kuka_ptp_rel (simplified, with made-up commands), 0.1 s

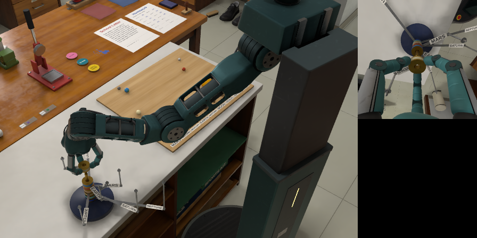R joints -80 51 68 -41 -105 -116, 243 525 204, 0 0 -100, -100 -1 0, 30, tips 0 -23 151, 20 11 151, -20 12 151. Torso joints 675. Base. Camera -575 757 1167, 59 -42 -69, -57 -82 2

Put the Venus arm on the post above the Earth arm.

PTP_REL {A1 -0.07, A2 -0.47, A3 -0.91, A4 -0.13, A5 0.99, A6 0.77}
GRIP(15.3)
